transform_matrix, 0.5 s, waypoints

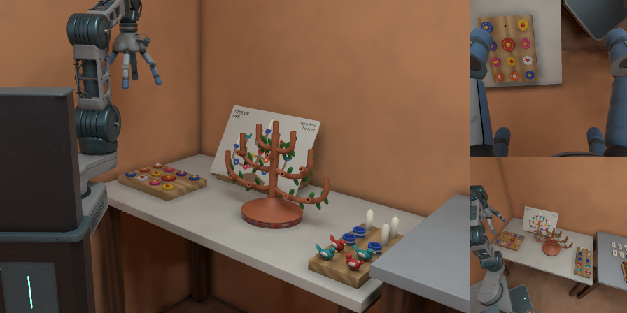R 468 -131 432, 0 0 -100, 0 100 0, 160, tips 0 -93 158, 93 0 158, 0 93 158, -93 0 158. Base. Camera -1267 -435 712, 95 -3 -30, -3 -100 2
matrix: -1.000 0.000 -0.002 0.468 0.000 1.000 0.000 -0.131 0.002 0.000 -1.000 0.432; gripper: 0.160; thumb: 0.000 -0.093 0.158; index: 0.093 0.000 0.158; middle: 0.000 0.093 0.158; ring: -0.093 0.000 0.158
base: 0.000 0.000 0.000

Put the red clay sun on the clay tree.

matrix: -1.000 0.000 0.000 0.466 0.000 1.000 0.000 -0.131 0.000 0.000 -1.000 0.433
base: 0.020 0.000 -0.007
